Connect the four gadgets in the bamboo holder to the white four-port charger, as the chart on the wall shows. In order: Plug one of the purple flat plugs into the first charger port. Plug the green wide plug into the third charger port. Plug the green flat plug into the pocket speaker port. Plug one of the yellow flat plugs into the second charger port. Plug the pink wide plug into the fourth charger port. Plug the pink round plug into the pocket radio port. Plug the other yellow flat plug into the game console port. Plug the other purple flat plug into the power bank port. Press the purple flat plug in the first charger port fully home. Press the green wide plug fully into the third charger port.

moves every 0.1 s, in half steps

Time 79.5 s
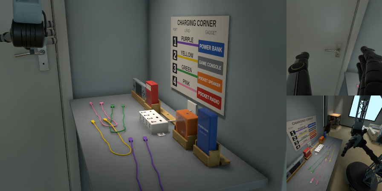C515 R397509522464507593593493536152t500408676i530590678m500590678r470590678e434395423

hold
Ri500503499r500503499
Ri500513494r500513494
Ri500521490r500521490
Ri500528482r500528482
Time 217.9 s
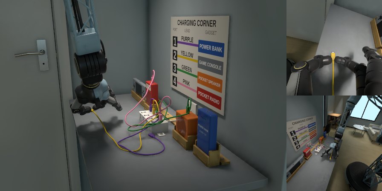C515 R454578507488575565589479541005t500482658i530595676m500510661r470598675e444418433

R500446502483476469500t500514491m500479486r500498500
R501442506486476470500t500516490m500476484
R500440510486476470500t500518488m500474481r500497501
R503440516485476468500t500519487m500472479
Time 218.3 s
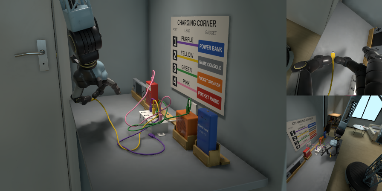C515 R455566508495583556575466557005t500482658i530595676m500510661r470595676e433403437

R507442523485476468500
R511446534487478468500
R516454546487478468500
R520464555487478468500t500518488i500499500m500473481
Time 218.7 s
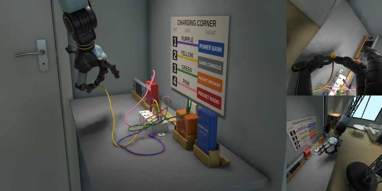C515 R458556515505587548556457571005t500482658i530595676m500510661r470595676e422393442

R523474563487478468500m500473480
R526482566487478468500t500519487m500472479
R526488568487478466500i500501500
R527490572487478466500
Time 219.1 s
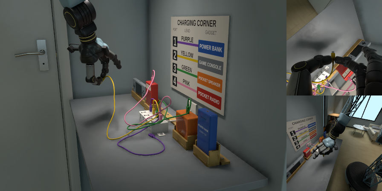C515 R463553528518589542534454582005t500482659i530594676m500510661r470595676e415392451

R527490572487478466500
R529488574485480466500e453518569
R528490576485480466500e437522582
R530490577485480466500e432528586
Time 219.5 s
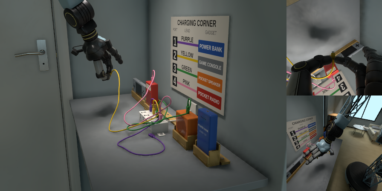C515 R469552542532587537511458590005t500482659i530595676m500510661r470595676e407396463

R531488579485480466500e440532576
R532488577485480466500e456534562
R532490575485480466500
R534494577483482467500
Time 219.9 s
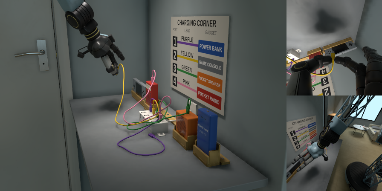C515 R475550557545583534489468594005t500482659i530595676m500510661r470595676e399402475

R536498574483482467500
R543502569481482467500
R548508566481482467500
R557514560481484469500
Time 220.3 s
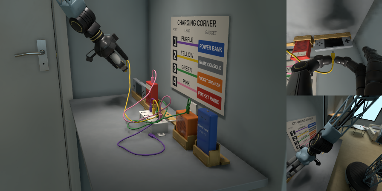C515 R484550571559576529472485595005t500482659i530595676m500510661r470595676e398413484

R565524548482486473500
R565524536488490480500
R554524524
R537516513
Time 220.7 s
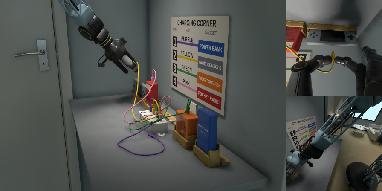C515 R495555578565571527466496594005t500482659i530595676m500510661r470595676e401427488

hold
Rt500517489i500498501m500476484r500498501
R500500500t500514491i500495502m500481488r500495502
Rt500511494m500484490
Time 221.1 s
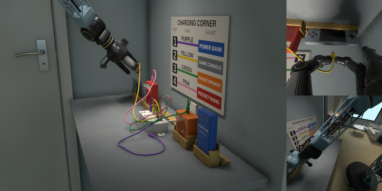C515 R497555578565571527466495594005t500482659i530592678m500510661r470592677e402429489

Ri500498500r500498501
Ri500501499r500502499
hold
Ri500503499r500503499
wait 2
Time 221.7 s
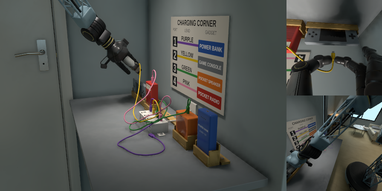C515 R497555578565571527466495594005t500482659i530594677m500510661r470594677e402429489

hold
hold
hold
hold
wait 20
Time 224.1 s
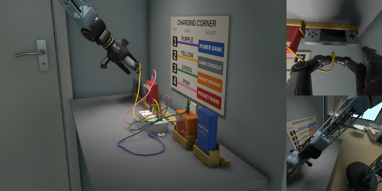C515 R497555578565571527466495594005t500482659i530594677m500510661r470594677e402429489

hold
hold
hold
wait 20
R502504500498500498500
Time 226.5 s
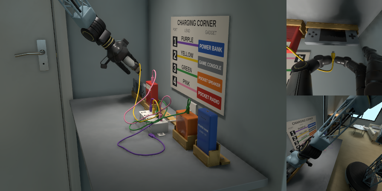C515 R497555578565571527466495594005t500482659i530594677m500510661r470594677e402429489

R502512502
R505516503496500499500
R505516503497502496500
R504516501
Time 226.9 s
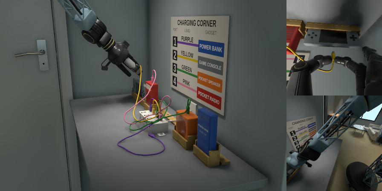C515 R498558578566570525466498594005t500482659i530594677m500510661r470594677e403432490

R500518502t500512493i500501500m500483489
R502512500t500511494m500483490
R502508498m500484491
hold
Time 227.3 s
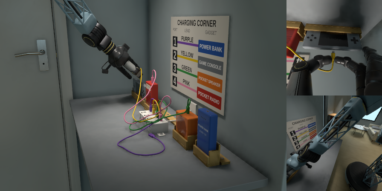C515 R498561578567570525467498594005t500482659i530595676m500510661r470594677e402435491

hold
hold
hold
hold
R500502500500498502500
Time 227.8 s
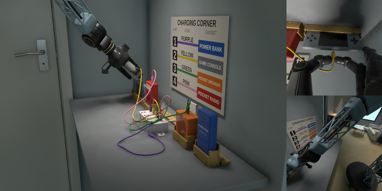C515 R498561579567570525467498594005t500482659i530595677m500510661r470594677e402435491

R500506500
R500506498500500502500
R500506498
R500506498
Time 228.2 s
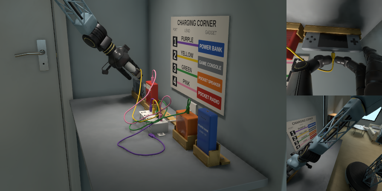C515 R498562579566571526466497594005t500482659i530595677m500510661r470594677e403436491

R500508500
R500508500t500513493m500481488
R500508498t500515491m500478485r500501500
R500510498t500516490m500475483
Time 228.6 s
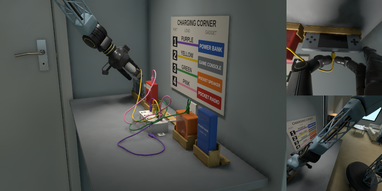C515 R498563579566571526466497594005t500482659i530595677m500510661r470595677e403436491

R500512500t500518489m500473481
Rt500520487m500471478
Rm500469477
hold
hold
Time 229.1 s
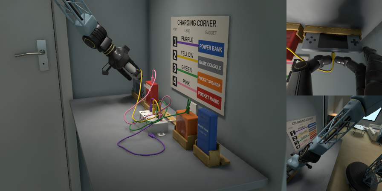C515 R498563579566570526466497594005t500482659i530595677m500510661r470595677e403437491

R500512498
R500516498
R498518500
R498520500
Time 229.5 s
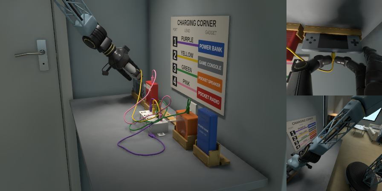C515 R498563578566570526466497594005t500482659i530595677m500510661r470595677e403437491

hold
hold
R500512500
hold
hold
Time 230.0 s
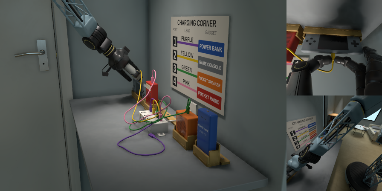C515 R498564578566570526466497594005t500482659i530595677m500510661r470595677e403438491

R500506500t500517489m500475482
R500500498t500507496m500489494
R500498498t500499500m500499500
Rm500501500
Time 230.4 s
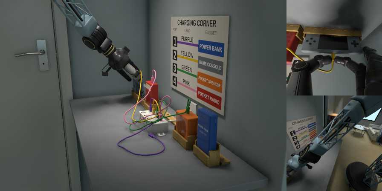C515 R498564578566571526466497594005t500482659i530595677m500510662r470595677e403437491

Rt500499500
Rt500498500m500502500
R500500500t500496500m500503500
Rt500494500i500508496m500508500r500508496
Rt500492499i500517491m500511499r500517491
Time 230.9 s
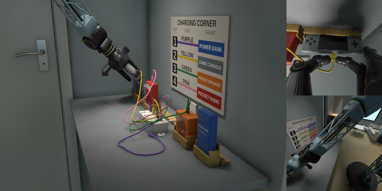C515 R498564578566571526466497594014t500478659i530598675m500515661r470599675e403437491

Rt500495499i500517490r500521487
Rt500498499i500516489r500519487
Rt500501499i500512491r500511491
Ri500512490r500509492
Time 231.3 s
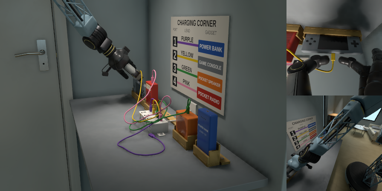C515 R498564578566571526466497594024t500475658i530618663m500522661r470618663e403437491

R498498498i500509493r500508493
R489496494r500506494
R473492489
R451484480r500505496
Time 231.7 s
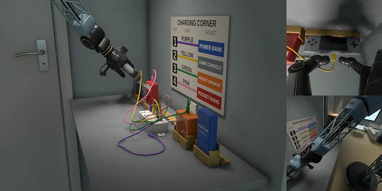C515 R495563577566571526466497594024t500475657i530625657m500523661r470620661e401435492

R436474474498498502500m500499499r500504496e459440500
R435468471500490512500t500501500e485424477
R443466463501482524500r500505496e520414449
R458466443500478531500e542408428
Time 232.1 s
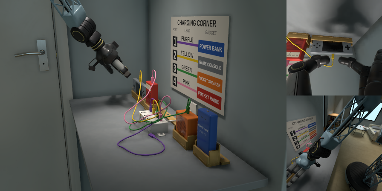C515 R482558571556577531459493591023t500476657i530625657m500522660r470621660e396421488

R466466425502476530500r500505496e556412413
R484474403504478528500r500504496e559422408
R500484390505480525500r500502498e547436419
R515488383507484523500e527450441
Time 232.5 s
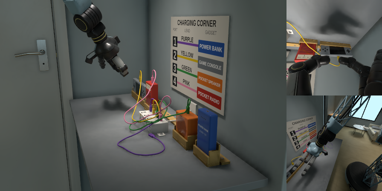C515 R479553553537584540448483584022t500476658i530625657m500522660r470625657e404405474

R514494381506486519500e528460445
R518496378507490515500e531464445
R520494379508492511500
R519494384507496505500
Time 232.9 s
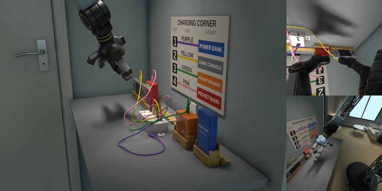C515 R483551530527584547444474579022t500476658i530625657m500522660r470625657e408398464

R519494386506498501500
R519496384507502496500
R521494383507506493500
R517494386506508489500e488490500
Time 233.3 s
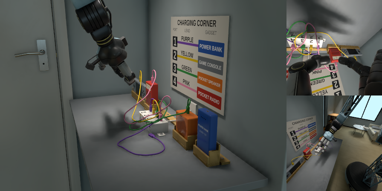C515 R486550507531581550445472579022t500476658i530625657m500522660r470625657e410394459

R516494389505510485500
R516494389504514479500
R516494389501518475500
R514494389499520474500
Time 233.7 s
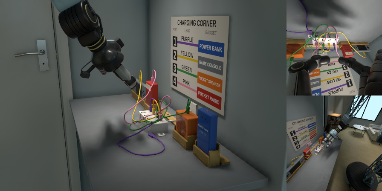C515 R490549485546574548449477583022t500476658i530625657m500522660r470625657e407394461

R516496390494522473500e474530552
R525500393492524469500
R532504399489526468500
R554514415489526468500
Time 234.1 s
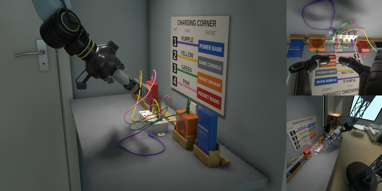C515 R495549463566566536460490591022t500476658i530625657m500522660r470625657e403401471

R574524434490524469500
R592536461491518477500
R599542484495510485500
R595540495
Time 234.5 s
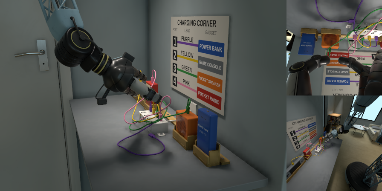C515 R514555456578557526469499595022t500476658i530625657m500522660r470625657e408418479

R584536499499502496500
R566528503
R548522504
R527514503
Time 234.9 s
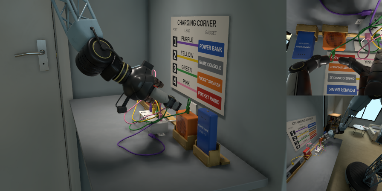C515 R526560456578557525469500595022t500476658i530625657m500522660r470625657e416426477

R511506502
hold
hold
hold
R510510508t500501500m500499500
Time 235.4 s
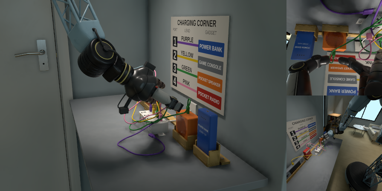C515 R527561456578557525469500595022t500476658i530625657m500522660r470625657e417427477

R520516516500502502500t500501500
R528518517t500502499i500498502m500497499r500496503
R529508512t500501500i500500499m500499500r500499500
R524504505
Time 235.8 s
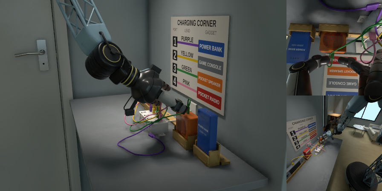C515 R531564459578557525470500595019t500477657i530624658m500520659r470622659e419430477

R521504502t500502499i500499501m500497499r500499501
R516504501t500502501i500503497m500499501r500502499
R512500500t500501500i500503498m500498500r500500501
R508498500t500500501i500503497m500500501r500501499
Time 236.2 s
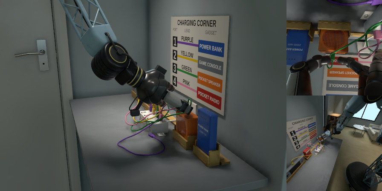C515 R535564459578557525470500595016t500479657i530623659m500519660r470625657e420431476

Ri500501498m500499500
Rt500500501i500501499m500500501
R500500500t500501500m500499500
Rt500505500m500495500r500505496
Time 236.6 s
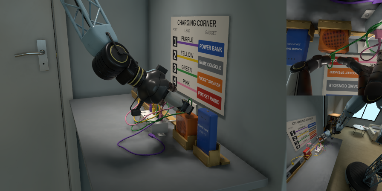C515 R535564459578557525470500595016t500479658i530626656m500518660r470619662e421431476

Ri500499501
Rm500495500
Rt500504500m500495500
Rt500498500i500499501m500495500
